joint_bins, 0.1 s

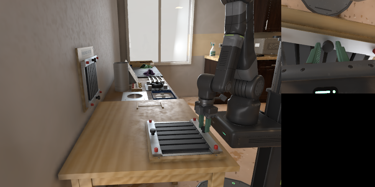R joints -33 30 135 0 15 -163, 275 61 52, 0 0 -100, -28 96 0, 35. Torso joints 459. Base. Camera 591 824 464, -2 -96 -29, -100 3 -3

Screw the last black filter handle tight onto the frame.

128 128 128 128 128 127 0 128 128 128 128
